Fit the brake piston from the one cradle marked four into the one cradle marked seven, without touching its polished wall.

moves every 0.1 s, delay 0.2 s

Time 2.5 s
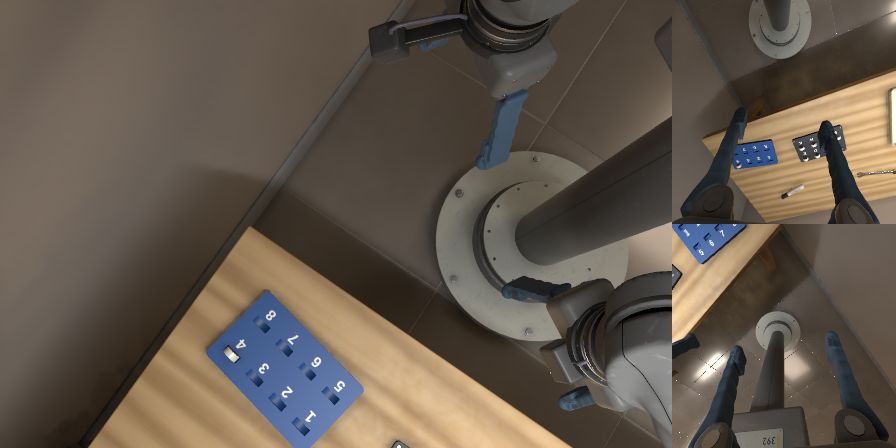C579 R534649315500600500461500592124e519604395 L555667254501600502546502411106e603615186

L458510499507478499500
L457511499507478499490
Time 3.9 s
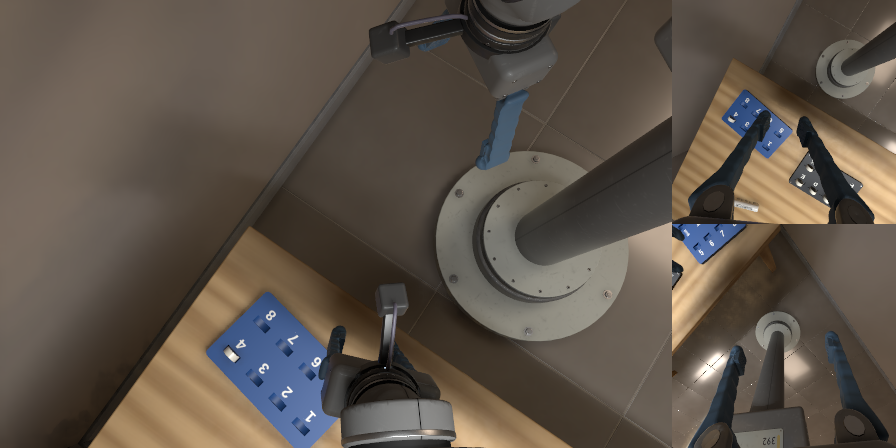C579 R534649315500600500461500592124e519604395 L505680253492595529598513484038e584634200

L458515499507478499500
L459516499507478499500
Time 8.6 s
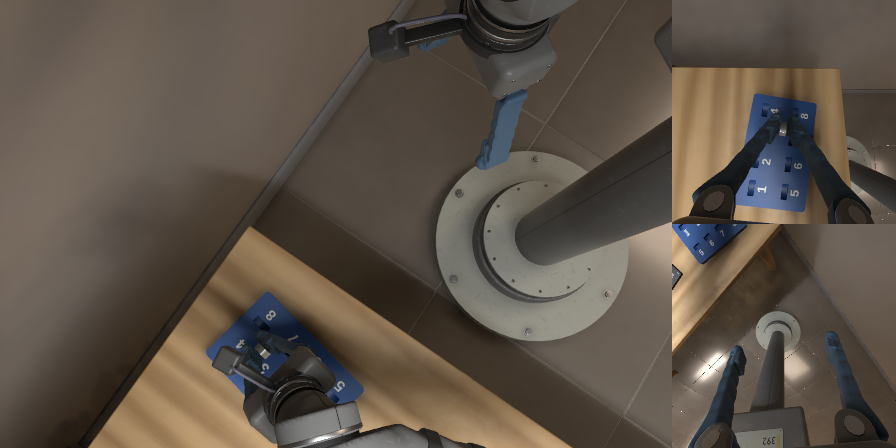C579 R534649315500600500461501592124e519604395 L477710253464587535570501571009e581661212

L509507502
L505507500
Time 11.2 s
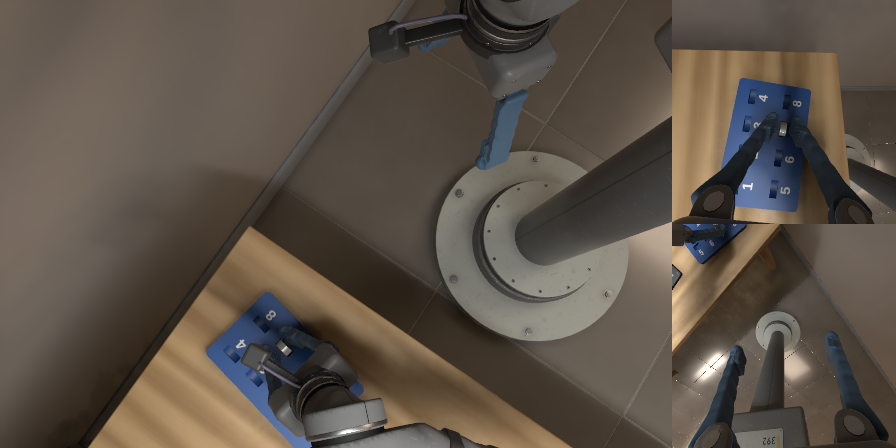C579 R534649315500600500461500592124e519604395 L481717254465587535571500571020e585665210

L500487500
L500479500
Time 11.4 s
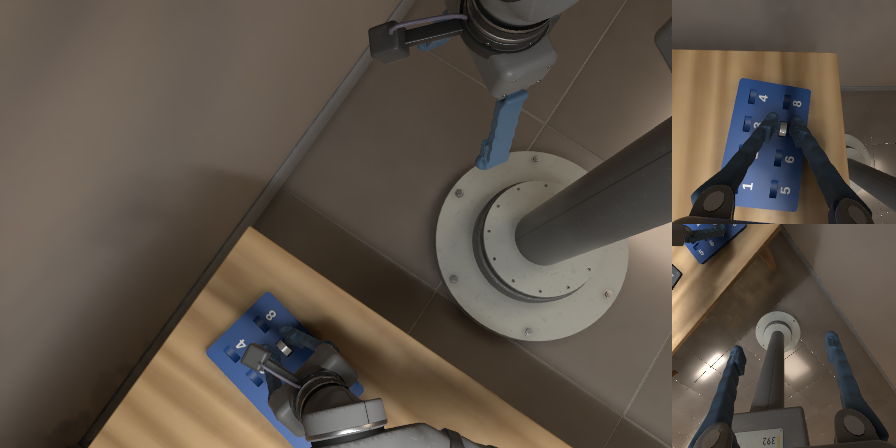C579 R534649315500600500461500592124e519604395 L481716254465587535571500571020e585664209

L500470500
L500463500
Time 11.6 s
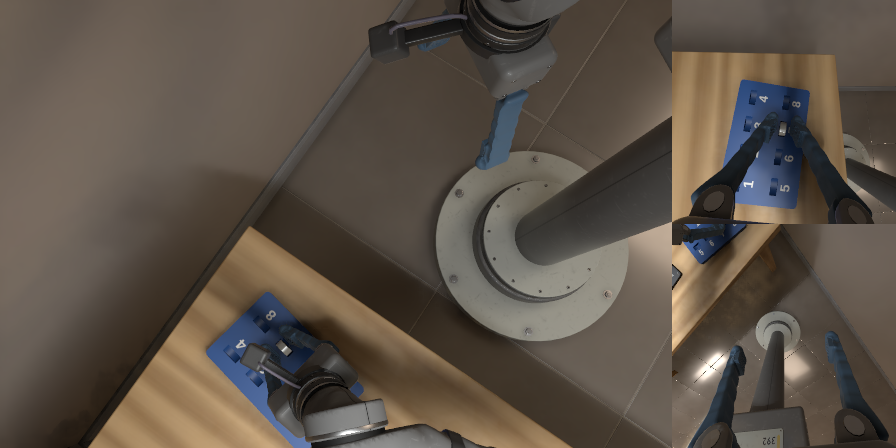C579 R534649315500600500461500592124e519604395 L481713254464587535571500571020e585663209

L500459500
L500456500
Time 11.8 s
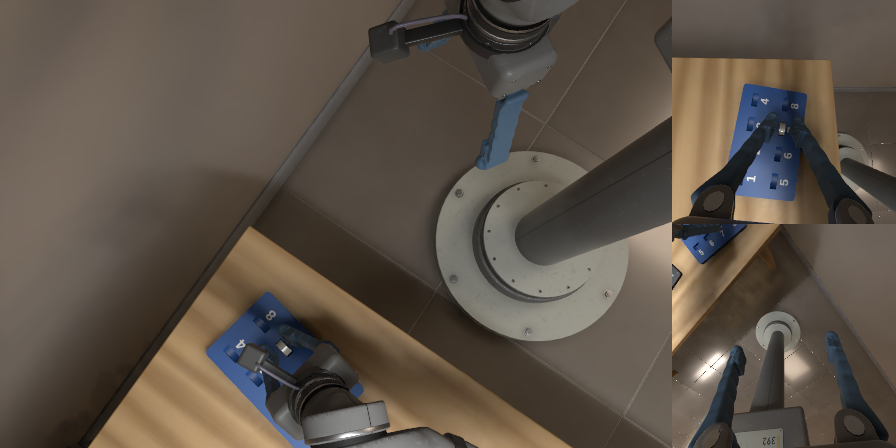C579 R534649315500600500461500592124e519604395 L481707254464587535571500571020e584660208

L500461500
L501470501
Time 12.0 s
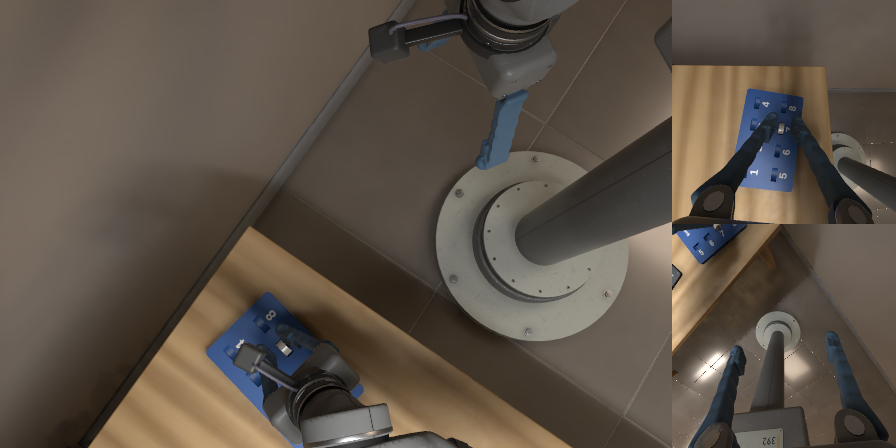C579 R534649315500600500461500592124e519604395 L481700254464587535570500571020e583656207

L501482500
L500491500
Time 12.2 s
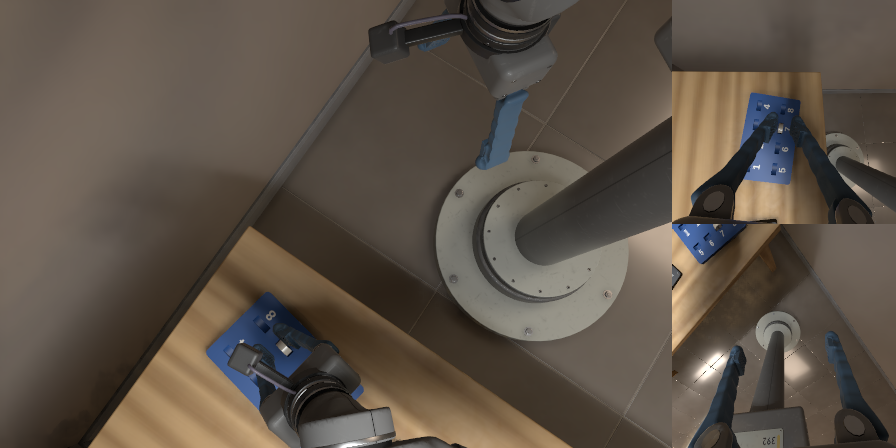C579 R534649315500600500461500592124e519604395 L481694254464587535570500571020e583653206

hold
hold
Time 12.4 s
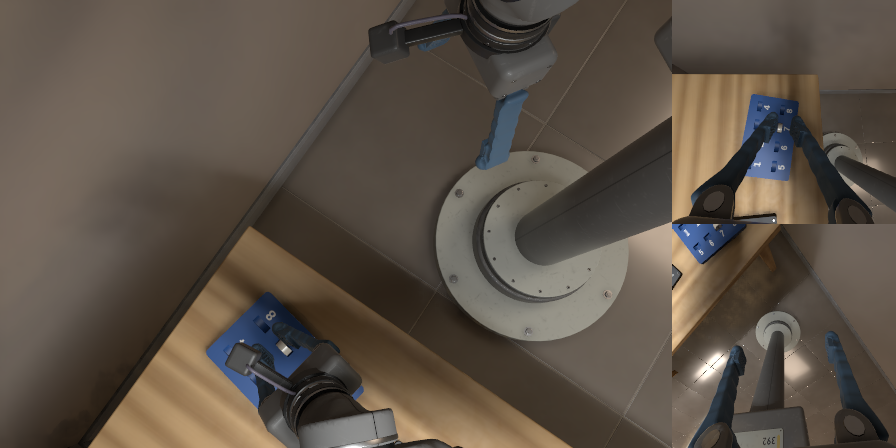C579 R534649315500600500461500592124e519604395 L481692254464587535571500571020e583651206

hold
hold
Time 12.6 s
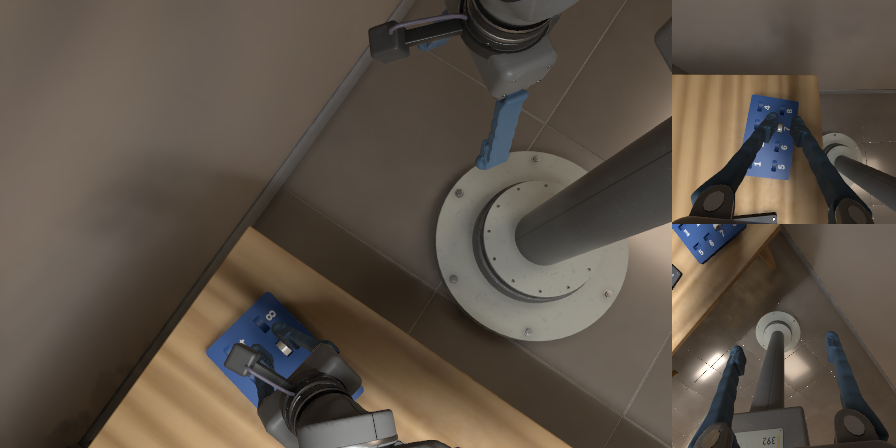C579 R534649315500600500461500592124e519604395 L481692254465587535571500571020e582651206

hold
hold
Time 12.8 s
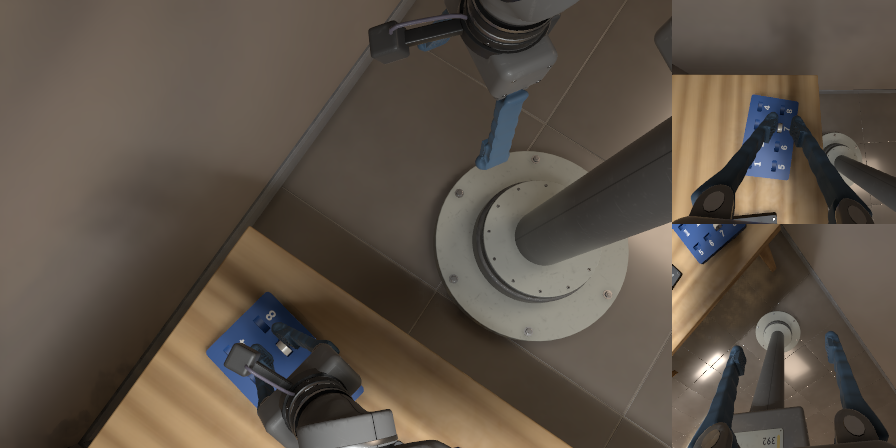C579 R534649315500600500461500592124e519604395 L481691254465587535571500571020e582651206

hold
hold
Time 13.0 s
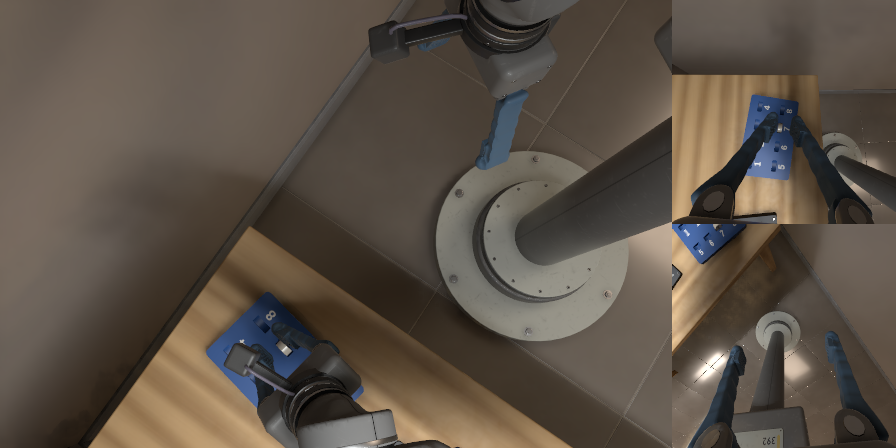C579 R534649315500600500461500592124e519604395 L481691254465587535571500571020e582651206

hold
hold
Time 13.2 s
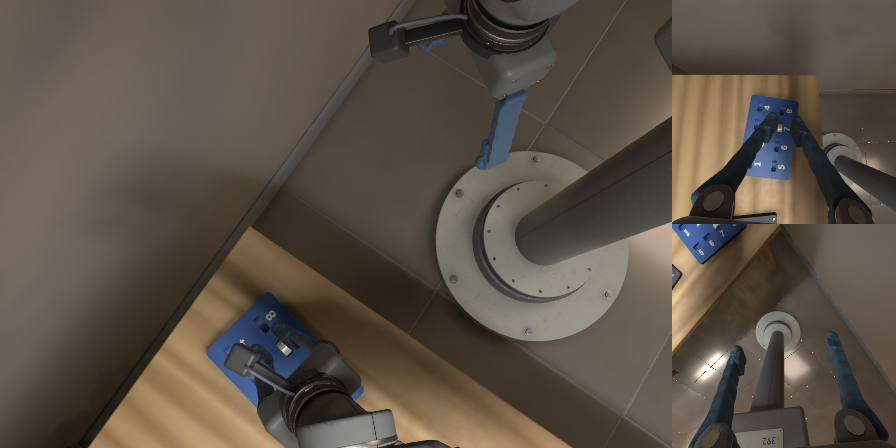C579 R534649315500600500461500592124e519604395 L481692254465587535571500571020e582651206

hold
hold
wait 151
done
